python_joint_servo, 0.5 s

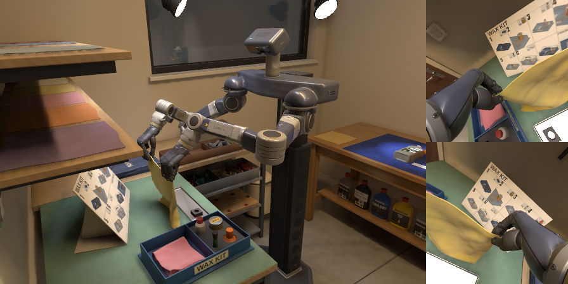R joints 51 64 -63 99 51 -83 35, 552 -218 1042, 0 14 -99, 100 1 0, 0, tips 14 40 125, 24 50 125, 7 52 127, -10 43 56, -22 42 51. L joints 23 89 -86 92 56 -75 69, 556 21 1046, 0 -8 -100, -100 6 0, 0, tips 16 -40 124, 25 -50 126, 6 -48 125, -10 -43 56, -22 -42 51. Torso joints 617. Base. Camera 955 988 1576, -49 -80 -35, -85 53 -3
right.servo_j([0.892, 1.121, -1.104, 1.729, 0.882, -1.447, 0.611])
right.gripper.move(0.000)
right.move_thumb(0.014, 0.040, 0.125)
right.move_index(0.024, 0.050, 0.125)
right.move_middle(0.007, 0.052, 0.127)
right.move_ring(-0.010, 0.043, 0.056)
right.move_little(-0.022, 0.042, 0.051)
left.servo_j([0.406, 1.549, -1.495, 1.597, 0.985, -1.307, 1.209])
left.gripper.move(0.000)
left.move_thumb(0.016, -0.040, 0.124)
left.move_index(0.025, -0.050, 0.126)
left.move_middle(0.006, -0.048, 0.125)
left.move_ring(-0.010, -0.043, 0.056)
left.move_little(-0.022, -0.042, 0.051)
torso.move(0.617)
base.move(0.000, 0.000, 0.000)

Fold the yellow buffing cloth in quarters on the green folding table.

right.servo_j([0.916, 1.114, -1.100, 1.782, 0.887, -1.477, 0.625])
right.move_thumb(0.016, 0.058, 0.119)
right.move_index(0.021, 0.041, 0.122)
right.move_middle(0.006, 0.042, 0.122)
right.move_ring(-0.011, 0.042, 0.056)
right.move_little(-0.021, 0.041, 0.052)
left.servo_j([0.429, 1.576, -1.466, 1.686, 1.006, -1.367, 1.252])
left.move_thumb(0.017, -0.056, 0.118)
left.move_index(0.021, -0.040, 0.121)
left.move_middle(0.006, -0.042, 0.121)
left.move_little(-0.021, -0.042, 0.051)
torso.move(0.618)
